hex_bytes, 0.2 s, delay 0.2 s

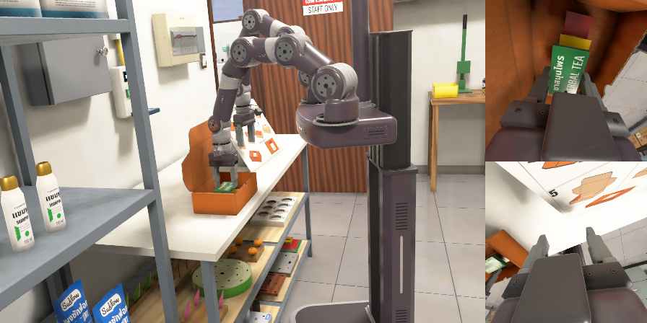R -21 415 1822, 1 100 0, 58 0 81, 71. L -104 492 1502, 0 100 0, 95 0 -31, 56. Base. Camera 1339, -2 27 96, 100 9 0

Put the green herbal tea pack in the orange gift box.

8008008008008008003EA7FE8018418087F280339F800800800
